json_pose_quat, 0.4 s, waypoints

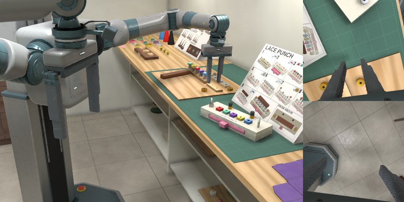R 400 -450 1072, 0 0 -100, 0 -100 0, 128. L 559 405 906, -2 4 -100, -89 -46 0, 36. Base. Camera 775 -987 1382, -32 86 -39, 94 35 0
{"right": {"position": [0.400, -0.450, 1.072], "rotation": [0.001, -1.000, 0.000, 0.001], "gripper": 0.128}, "left": {"position": [0.559, 0.405, 0.906], "rotation": [0.011, -0.853, 0.522, 0.016], "gripper": 0.036}, "base": [0.000, 0.000, 0.000]}

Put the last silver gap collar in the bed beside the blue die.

{"left": {"position": [0.537, 0.559, 0.895], "rotation": [0.033, -0.707, 0.706, 0.033]}}
